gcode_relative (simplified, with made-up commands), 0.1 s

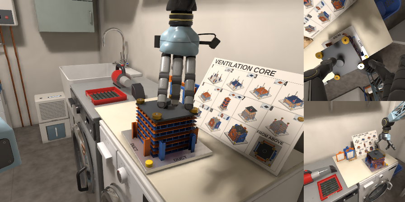R 547 -223 226, 1 0 -100, -83 -55 -1, 95, tips 0 -66 176, 30 125 157, 0 53 178, -30 125 157. Base. Camera 92 -519 402, 71 60 -36, 65 -76 3

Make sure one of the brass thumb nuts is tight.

G91 G1 X-8.2 Y4.0 Z0.6 A0.1 B0.1 C5.9 S76.4
M100 (thumb) 0.0 2.4 0.0
M100 (middle) 0.0 -3.8 0.0
